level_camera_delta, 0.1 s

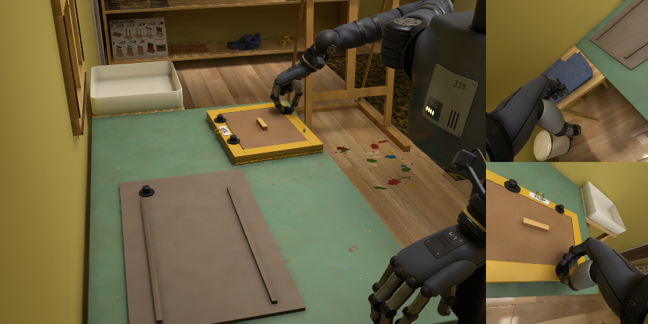R 130 643 1502, 0 100 0, -99 0 15, 14, tips 14 33 124, 24 61 125, 6 63 126, -10 43 56, -22 42 51. L 221 514 530, 0 100 0, 98 0 19, 72, tips 15 -3 125, 21 -90 125, 4 -91 125, -12 -91 122, -28 -93 108. Camera 688, 0 48 88, 100 0 0

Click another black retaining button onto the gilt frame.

R500500500500500500504t500498500i500502500m500501500r500500501l500500501 L500500500500500500501t500499500i500500500m500500500r500500500l500500500
